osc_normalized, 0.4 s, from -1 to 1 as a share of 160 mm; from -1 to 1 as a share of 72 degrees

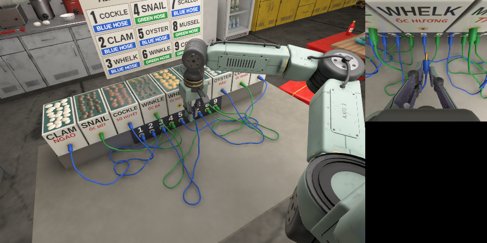R 714 -8 136, 14 0 -99, -2 -100 0, 13. Base. Camera 213 266 608, 68 -31 -67, -47 -88 -6

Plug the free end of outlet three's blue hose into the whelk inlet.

[0.156, 0.027, -0.039, 0.001, -0.003, 0.018, 1.00, 0.000, 0.000, 0.000]
